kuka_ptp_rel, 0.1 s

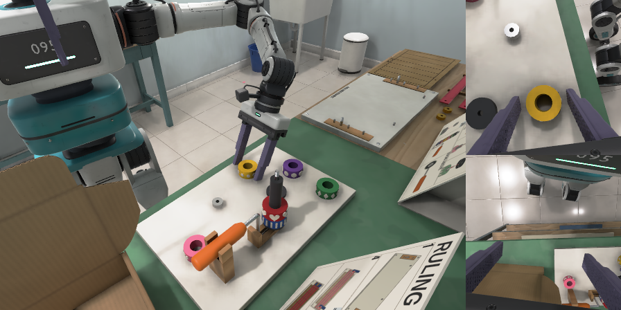R joints 142 22 -93 98 -40 98 -101, 301 -49 380, 0 0 -100, 0 100 0, 128. L joints 88 79 -102 104 107 -66 115, 412 333 36, 5 -39 -92, -99 -11 0, 74. Torso joints 343. Base. Camera 889 10 549, -67 39 -63, 54 84 -5

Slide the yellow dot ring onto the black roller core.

L: GRIP(42.6)
